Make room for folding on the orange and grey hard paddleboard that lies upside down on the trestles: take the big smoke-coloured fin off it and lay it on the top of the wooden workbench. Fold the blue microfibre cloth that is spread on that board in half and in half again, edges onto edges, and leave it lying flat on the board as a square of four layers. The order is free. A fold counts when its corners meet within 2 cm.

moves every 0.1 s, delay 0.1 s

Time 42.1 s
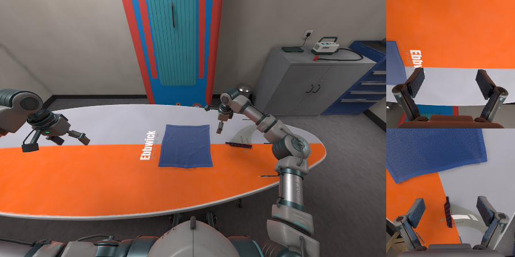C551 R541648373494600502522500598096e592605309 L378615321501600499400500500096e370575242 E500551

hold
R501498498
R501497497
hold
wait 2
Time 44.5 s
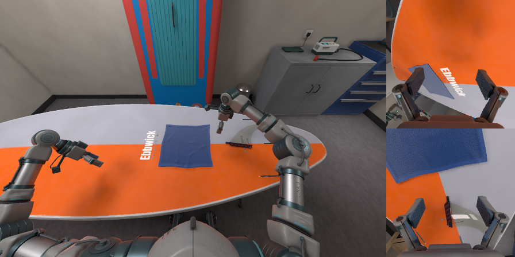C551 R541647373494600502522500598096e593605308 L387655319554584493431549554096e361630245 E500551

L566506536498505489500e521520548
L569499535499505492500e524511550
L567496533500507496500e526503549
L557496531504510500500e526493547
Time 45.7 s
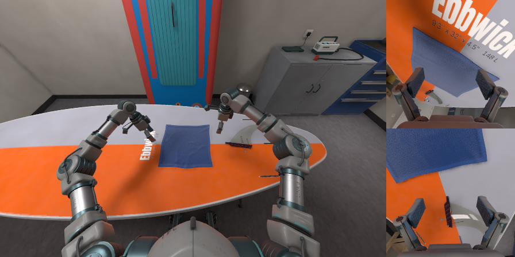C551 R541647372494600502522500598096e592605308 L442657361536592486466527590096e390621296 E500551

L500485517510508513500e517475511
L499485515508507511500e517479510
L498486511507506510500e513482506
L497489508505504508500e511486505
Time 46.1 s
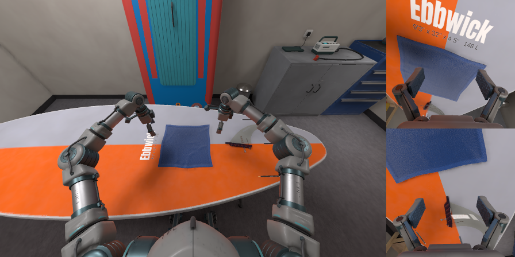C551 R541647372494600502522500598096e592605308 L442651370516599496476508597096e396610301 E500551

L499491505503502505500
L499495502502501503500
L500497500
hold
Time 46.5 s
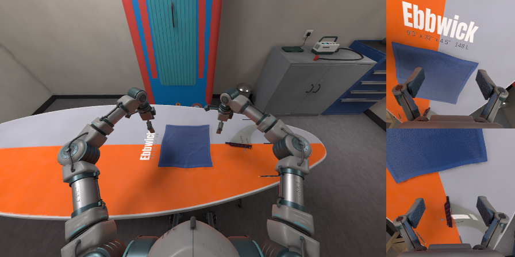C551 R540647372494600502522500598096e592605308 L441648373507600501480500598096e399605302 E500551

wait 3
L501497498
L501497497
hold
L500498498
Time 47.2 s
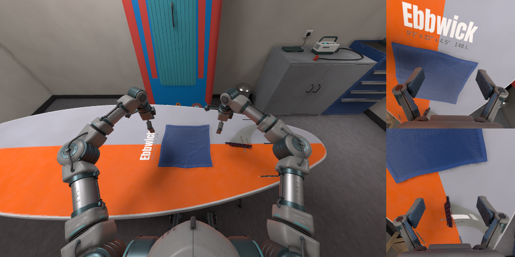C551 R541647372493600502522500598096e592605308 L441647373507600501480500598096e399605302 E500551

hold
hold
R499502502500502501497 L503502502501498499497
R496506507501505502486 L506507507501495498486
R492513513502510503500 L509513514501490497500
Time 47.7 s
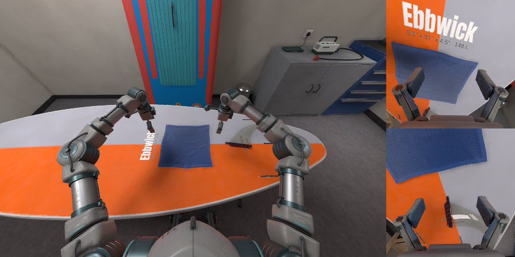C551 R540648373493600502523500597095e592605308 L441648373507600502478500598095e399606302 E500551

R489518519502514504486 L512518519502486497486
R488520522502516504500 L514521522503484496500
R487521523503517505484 L515522523503483495484
R487522523504518505500 L516523523503482495500
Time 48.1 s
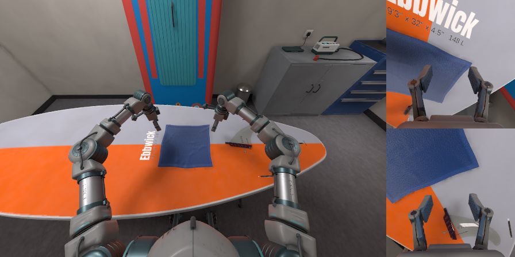C551 R536655381489599506541500591070e586609311 L446656381512599506460499592070e404610305 E500551

R487521523504517505484 L516523523504483496484
R488520521503516504500 L515522522504484496500
R489521519503514504500 L513522519503486496500
R491520514503510503500 L510520514502490497500e522510508
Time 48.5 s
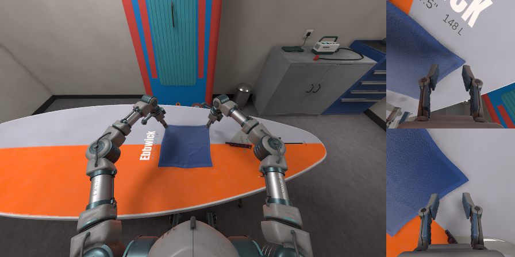C551 R530666391484598513563500578046e577616313 L453667392516598513438500579047e413616310 E500551

R493518508502506502500e482509503 L507517509502494498500
R496512504501503501500 L504511504
R499506501 L502507500501499500500
L502503498
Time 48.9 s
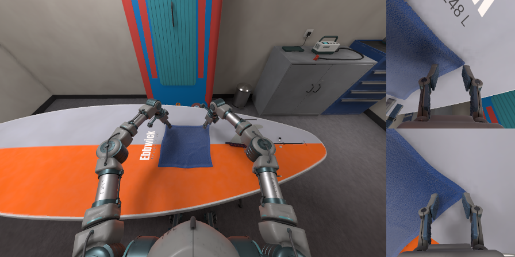C551 R527674397482597517571501570046e571619314 L456675397518597517430500572047e419619311 E500551

R500499498
hold
hold
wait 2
R501498497 L500497498
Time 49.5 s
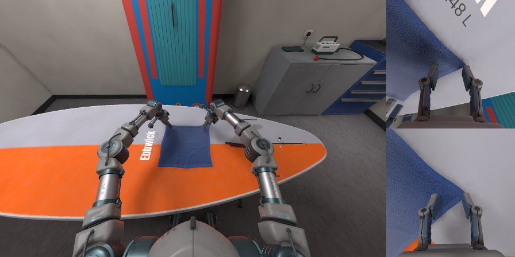C551 R527675397482597517571500570046e570620314 L456676397517597517430500571047e419620311 E500551

hold
R500498497
hold
hold
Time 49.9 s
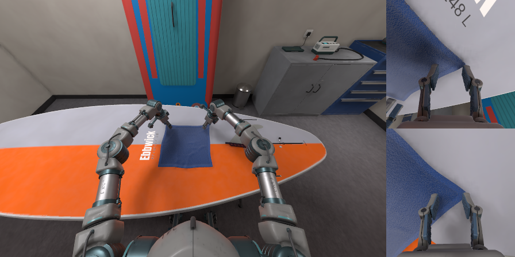C551 R526675397482597517571500570046e571620314 L456676397517597517430500571047e419620311 E500551

R501499498 L501499498
R502503498 L501503497
R503506499 L501507496
R503506499 L500506496
R501503498 L500503498
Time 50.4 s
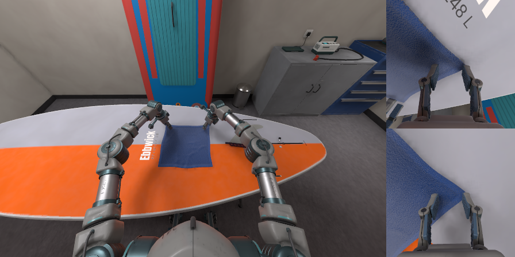C551 R527677397483597517571500570046e571621314 L456678397517597517430500571047e419621311 E500551

R501502497 L500502498
R501502498 L501502498
R500502498 L501502498
R500502498 L501503498
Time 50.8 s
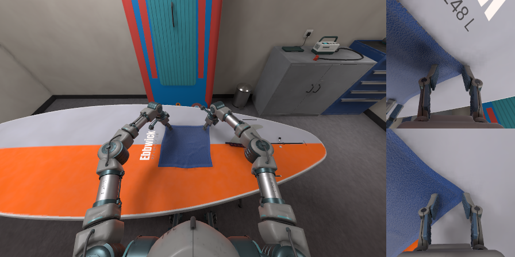C551 R527679397482597517571500570046e571622314 L456680397517597517430500571047e418622311 E500551

R500502498
hold
R501502498 L500503499500500500497
L500502499500500500509
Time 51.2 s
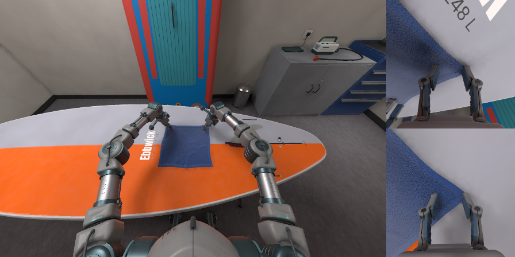C551 R527679398482597517571501570046e570622315 L456680397518597517430500571047e419622312 E500551

hold
hold
hold
hold
R500502498500500499490 L500503498500500501490
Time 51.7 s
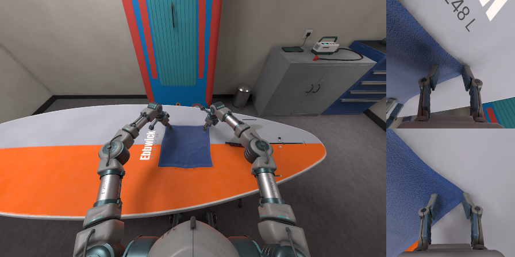C551 R527679397482597517571501570046e570622315 L456680397518597517430500571046e419622312 E500551

R499502497 L502503497
R498502496500500500490 L502502496500500501490
R499503497500500500492 L502503497500500500490
R499503497500500499490 L502503497500500500490
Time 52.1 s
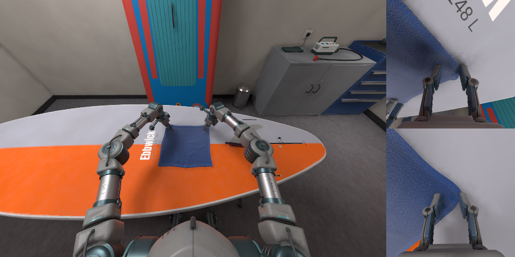C551 R526679397482597517571501570034e571622315 L457680396517597517430500571035e418622312 E500551

R499503497500500499490 L502504496500500501490
R498504496500500500490 L503503496500500501490
R499503496500500500490 L502503496500500500490
R499503497500500499492 L502503496500500500491
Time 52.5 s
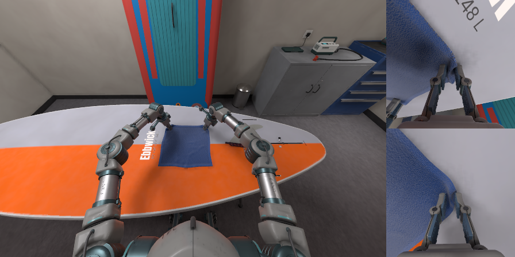C551 R525679396482597517571501570014e571622315 L458680395518597517430500571015e418622312 E500551

R498503496500500499494 L502503496500500501494
R498503496 L502503496
hold
R501502498
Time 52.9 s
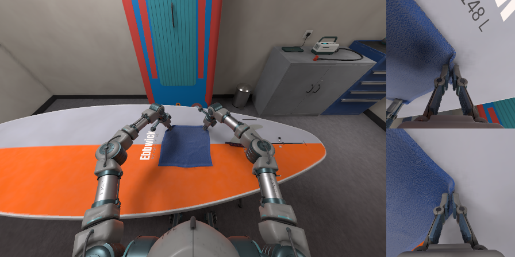C551 R524679395482597517571500570005e572622315 L459680394517597517430500571006e416622311 E500551

hold
R501502498500500500490 L500503498500500500490
hold
hold
R500497495500498500500 L500497495499503500500
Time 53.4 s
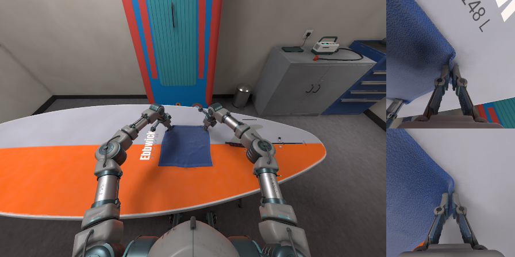C551 R524679394482597517571500571004e573622315 L459680394518597518430500571005e416622311 E500551

R500490490500495500500 L501490490500506500500
R499480484501490500500 L503480484501510500500
R498471478501486500500 L503471477500514500500
R498469474500484500500 L502469474499517500500
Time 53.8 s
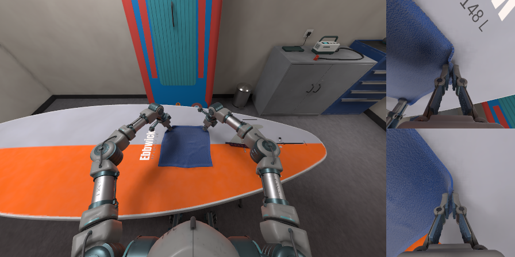C551 R523675390481597517565500576004e578620313 L460676389519597517436499577005e412620308 E500551

R499471473499482500500 L501471474499518500500
R500474474499481500500 L501475474499518500500
R500476475499481499500 L501477474499519501500
R500478475499481499500e506490498 L501478475499519501500e493490496
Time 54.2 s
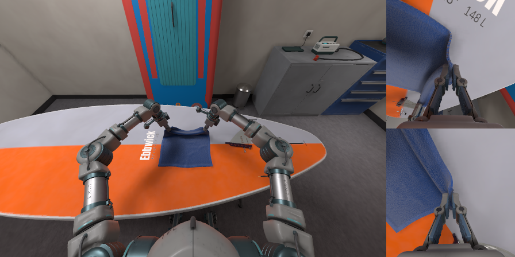C551 R523663379478597512543499590004e586616311 L461664379522597511458499591005e404616305 E500551

R500481475499481499500e504490499 L501481476499519501500
R501486477499482497500 L500485477499519503500
R500490478499482496500 L501490478499518504500
R500497477499482496500 L501497477499518504500
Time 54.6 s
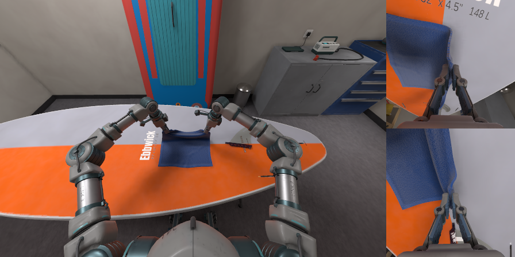C551 R522655369478597505517499599004e590611310 L461656369522598504485499599005e400612303 E500551

R500504477499482496500 L500504477499518504500
R500510476500482496500 L500510475500518504500
R500514474500482496500 L500514474500518504500
R501515474500482496500 L500515475500517504500
